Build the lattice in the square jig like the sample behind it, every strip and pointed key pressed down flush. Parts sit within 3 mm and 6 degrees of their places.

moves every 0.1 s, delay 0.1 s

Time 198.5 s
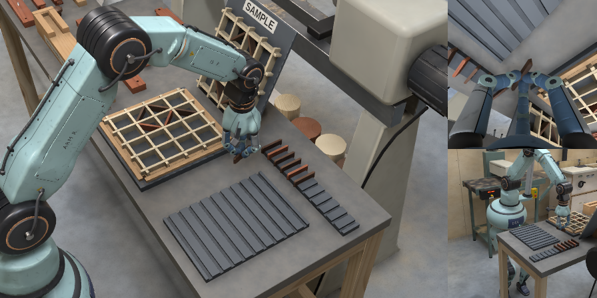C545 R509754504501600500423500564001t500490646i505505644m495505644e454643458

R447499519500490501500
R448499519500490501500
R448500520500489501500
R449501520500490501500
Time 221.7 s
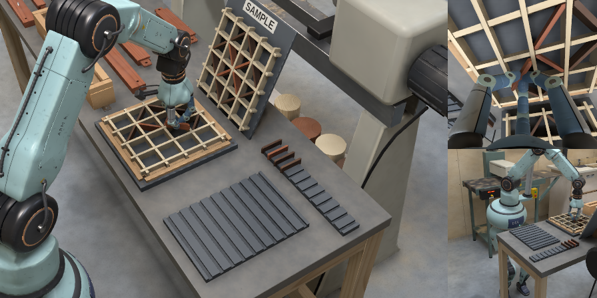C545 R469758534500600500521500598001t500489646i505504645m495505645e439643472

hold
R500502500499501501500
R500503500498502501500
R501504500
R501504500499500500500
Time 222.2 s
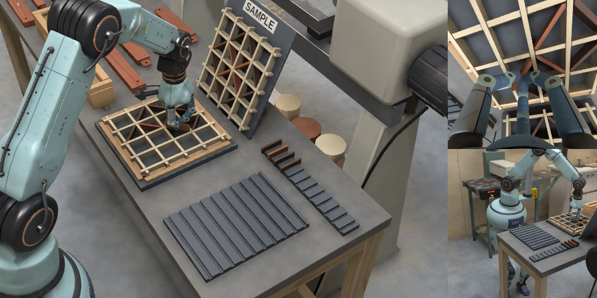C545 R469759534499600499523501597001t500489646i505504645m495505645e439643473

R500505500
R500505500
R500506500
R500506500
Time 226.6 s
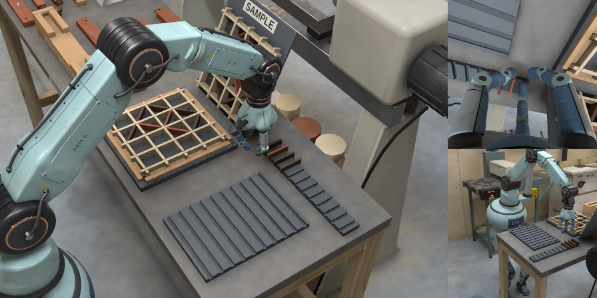C545 R523756508499600500464500593021t500481647i516509647m484509647e462653463

R537506494500490499500
R529508496500492499500
R519508498500494500500
R511507499500497500500
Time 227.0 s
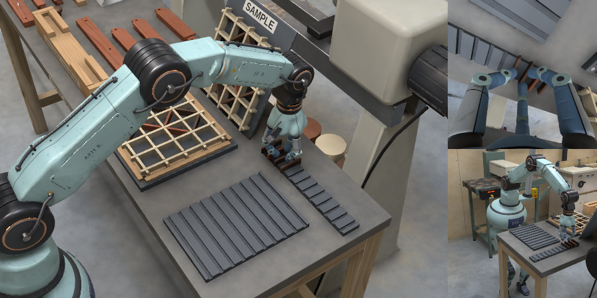C545 R540758505500600500448500586021t500481647i516509647m484509647e471664463

R505505500
R501504500
hold
hold
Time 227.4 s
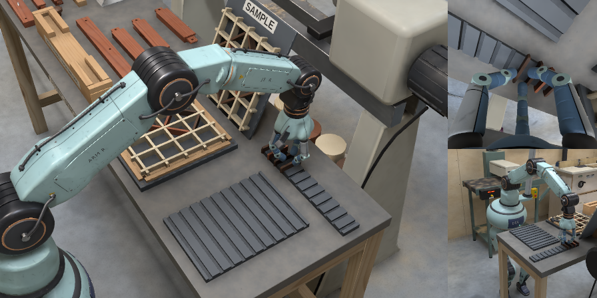C545 R543761505500600500446500584021t500481647i516509647m484509647e474668463

hold
R500503501
R500507501501499499500
R500509500
R500509499500500500500
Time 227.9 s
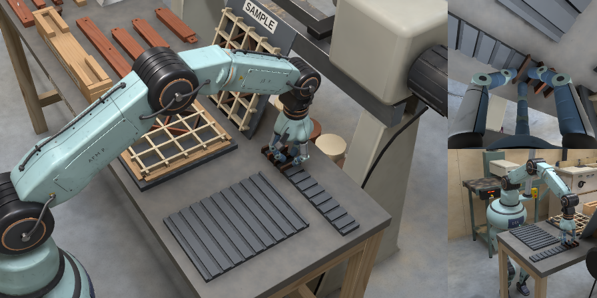C545 R543763505501600500445500584021t500481647i516509647m484509647e474668463

R500508500
R500506500
hold
hold
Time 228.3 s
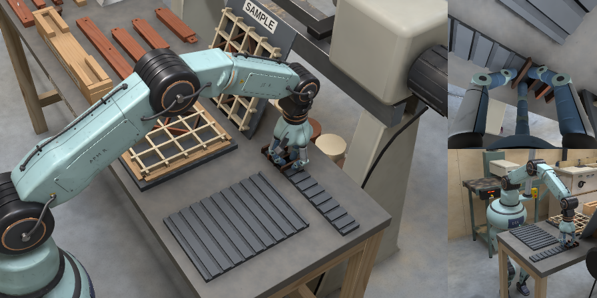C545 R543766505500600500446500584021t500481647i516509647m484509647e474669464

hold
Rt500506500i495497500m505497500
hold
Rt500506500i495497500m505497500
Rt500506500i495497500m505497500
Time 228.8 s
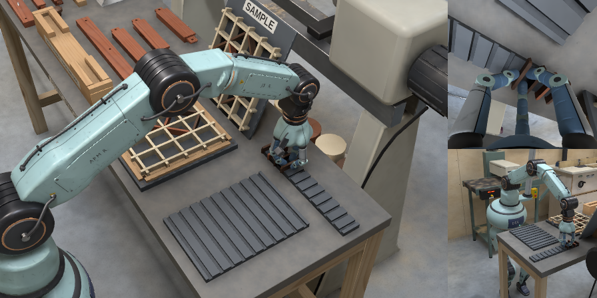C545 R543766505500600500446500584012t500486647i513507647m488507647e474669464

Rt500501499i495497499m505497499
Ri500500499m505496499
Rm505496499
Rt500503499i498498499m501498499
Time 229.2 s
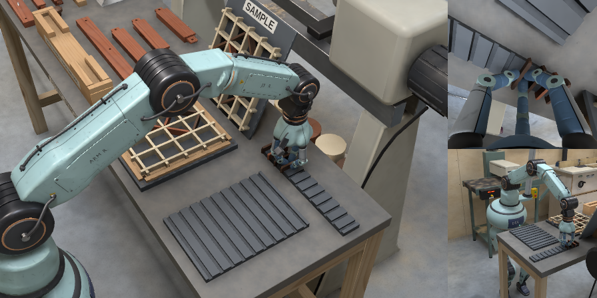C545 R543766505500600500446500584007t500486647i510506646m493505647e474669464

Rt500514494i485491492m512492491
Rt500523487i474485482m523485481
Rt500528481i471482474m529481472
Rt500527482i472482474
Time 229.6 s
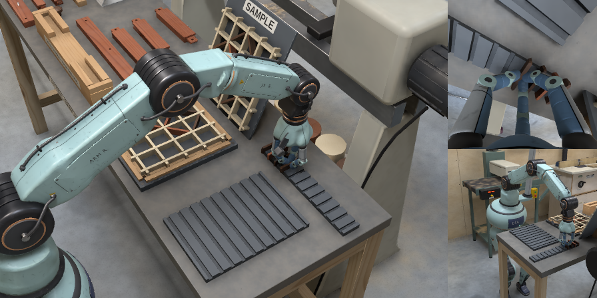C545 R543766505500600500446500584001t500488647i505505645m495505646e474669464

R500498500
R500493500
R500487500
R499482500m529482473
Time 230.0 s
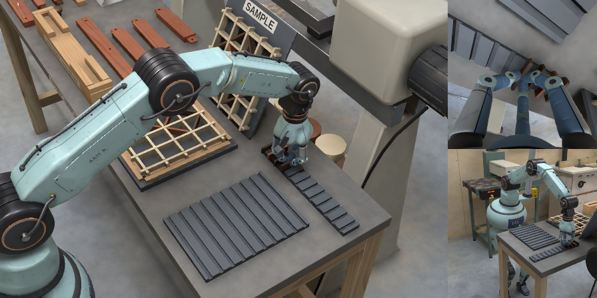C545 R543763505500600500446500584001t500489646i505505645m495505645e474668463

R495480501500501500500
R489481502500503500500
R478485503500505500500
R467492505500508501500
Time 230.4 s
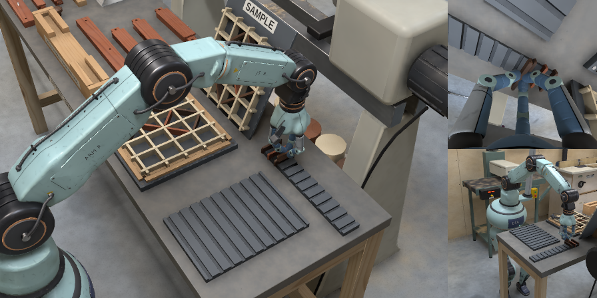C545 R539756506501600500448500586001t500489646i505505645m495505645e471663462

R458496507500510501500
R450499508500511500500
R447500507500512500500
R446500507500513501500
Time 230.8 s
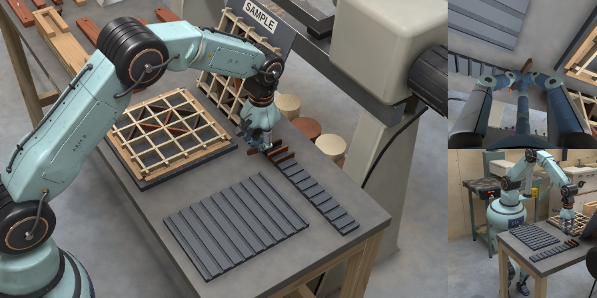C545 R520754509501600500462500593001t500489646i505505645m495505645e461651462

R447499508500513501500
R447499508500512501500
R446500508500512501500
R446500508500513501500
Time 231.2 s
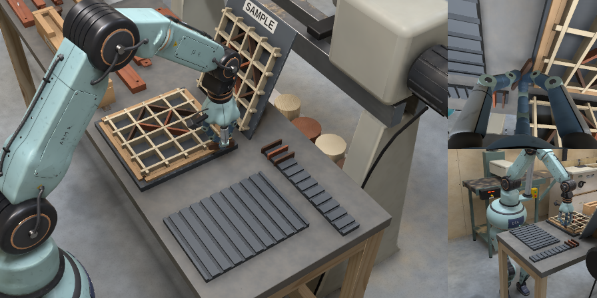C545 R496754512500600501481500598000t500489646i505505645m495505645e449641461

R447500508500513501500
R447500508500512501500
R447500508500512500500
R447500508500513501500
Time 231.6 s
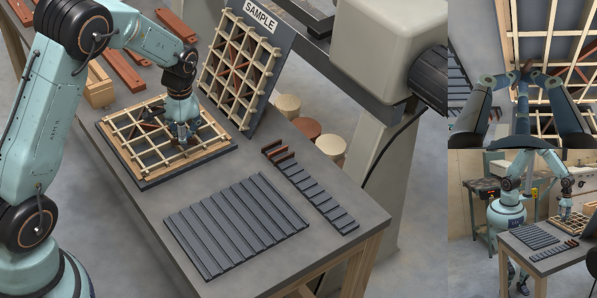C545 R472754515500600500500500600000t500489646i505505645m495505645e438635460

R451501507500512501500
R457501507500510501500
R466503505500508501500
R476505503500505501500
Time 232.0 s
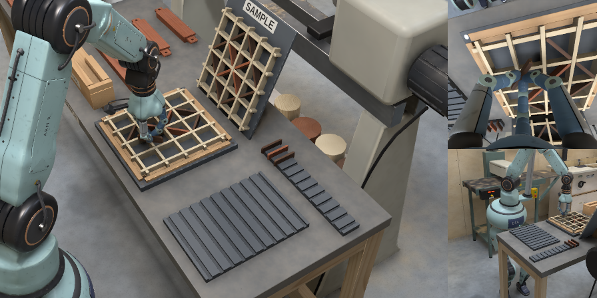C545 R451755518500600500517500599000t500489646i505505645m495505645e430631460

R486506502500503501500
R494506501
R498505501
R500504501
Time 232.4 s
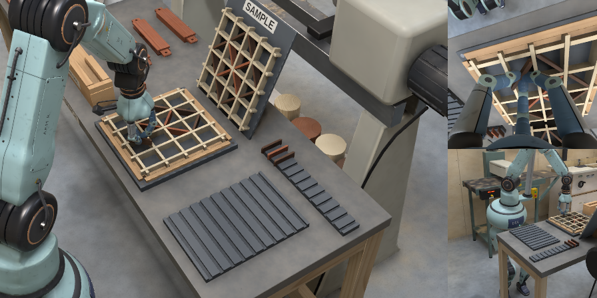C545 R446757519500600500521500598000t500489646i505505645m495505645e428631461

hold
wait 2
R500501500
R501502500498500500500
R501503500497500500500
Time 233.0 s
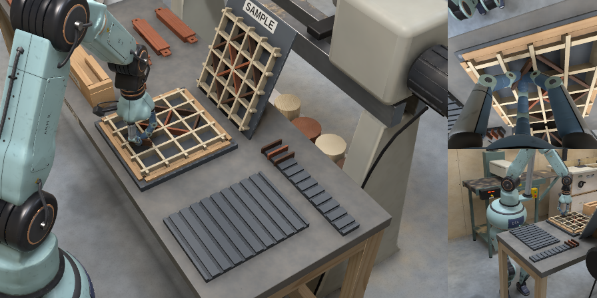C545 R446758519500600500521500598000t500489646i505505645m495505645e429632462

R500504500
R500504500
R500505500
R500506500
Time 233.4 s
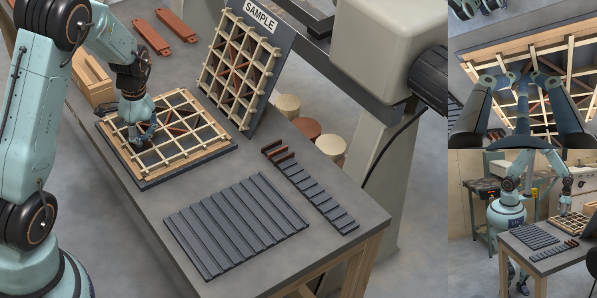C545 R446760519500600497521503598000t500489646i505505645m495505645e429634465

R500506500
R500505500
R500505500
R500505500
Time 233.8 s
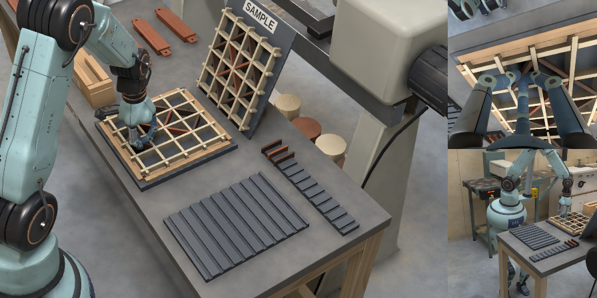C545 R446762519500600497521503598000t500489646i505505645m495505645e430634466

R500504500
R500503499
hold
hold
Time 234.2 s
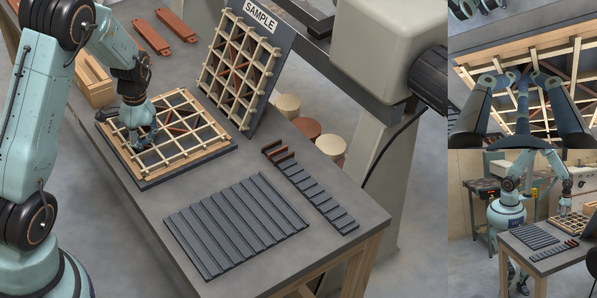C545 R446764519500600498521502598000t500489646i505505645m495505645e430635466

hold
Rt500514492i485490489m516490488
Rt500501500i499500500m501500500
Rt500498500i502501500m498501500
R500501501t500496500i503502500m496502500
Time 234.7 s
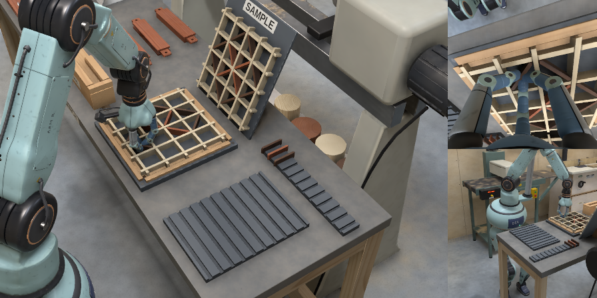C545 R446764519500600498521502598002t500487647i506505645m495505646e430635466

Rt500494499i507504500m492504500
Rt500494499i509504501m490505501
Rt500498500i511505503m488506502
Ri512505504m487506503
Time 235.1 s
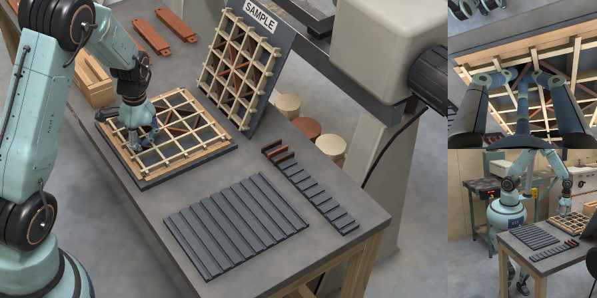C545 R446763519500600498521502598009t500481646i508506643m493506644e430635466

Ri513506505m486506505
R501501501i514506505m486507505
R501500501i515507505m485507505
R500498501i514507505m485507506
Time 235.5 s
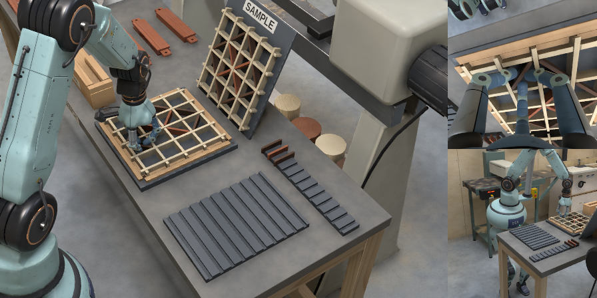C545 R446763519500600498521502598014t500482646i512507644m488507643e430635466

R501495501i513507505m486508506
R503491501i511507505
R510488501500498500500
R519487499500495500500i505505502
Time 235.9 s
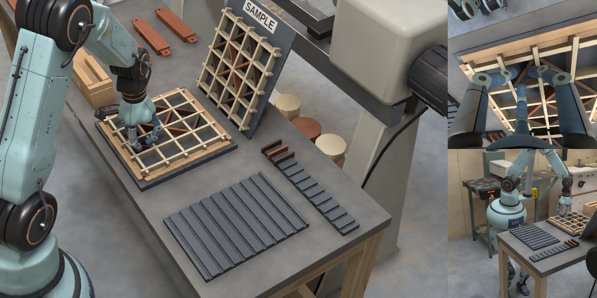C545 R446760518500600498521502598026t500482647i521510648m480510647e430633464

R529491496500493500500i494498498m505498499
R538495494500491500500i491495497m509496497
R545498494500489500500i492495497m509495497
R549499494500488500500i495497498
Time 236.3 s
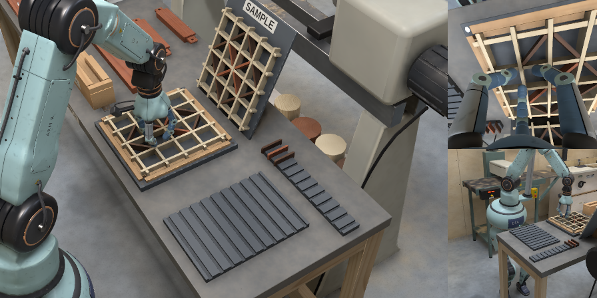C545 R459756517500600498510502599029t500482647i521512648m479512648e433633462

R550500494501488499500
R550500494501488499500
R550500495500488499500
R551500495500488499500m501500500
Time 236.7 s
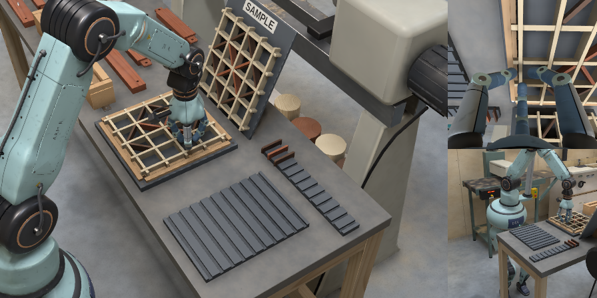C545 R480756515500600499492501600021t500482647i516509646m483509647e442637462

R551500495500488500500
R550500495500488500500
R550500496501488499500
R550500497501488499500
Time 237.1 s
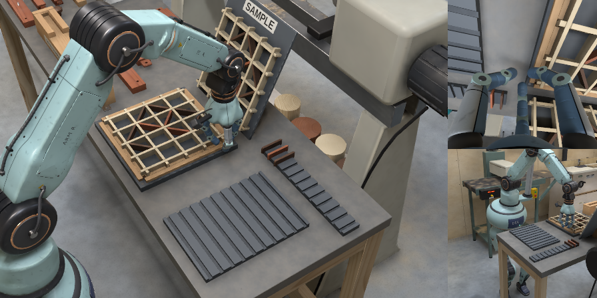C545 R503756513499600499474501596021t500482647i516509646m484509647e452644463

R550501497500488500500
R549503498500488500500
R544505498500489499500
R537507498501491499500
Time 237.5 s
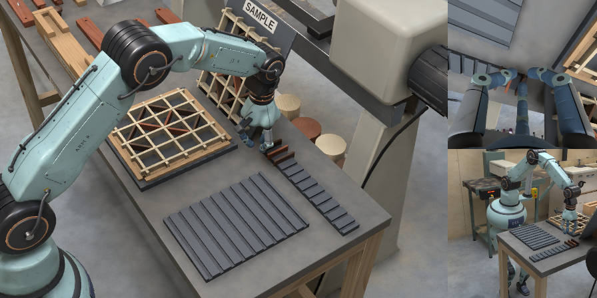C545 R525756512499600499456500590021t500482647i516509646m484509647e464656465

R528507499501493499500
R518508499500496499500
R510507500500498499500
R504505500
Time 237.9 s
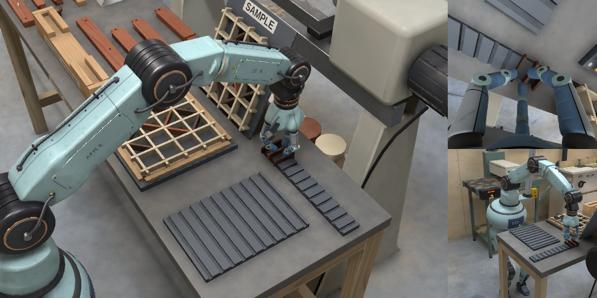C545 R538759511500600500447500585021t500482647i516509646m484509647e471666466

R501503500500500500500
hold
hold
hold
